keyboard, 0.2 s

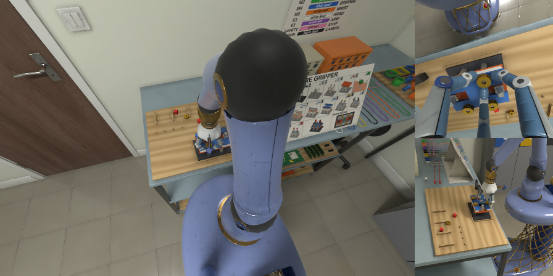R 7 621 366, 0 100 0, -86 0 50, 29, tips 0 -22 147, 20 11 147, -19 12 147. Base. Head -15 57. Camera 729, 0 84 54, 100 0 0

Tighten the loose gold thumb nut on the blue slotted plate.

> q1 x1
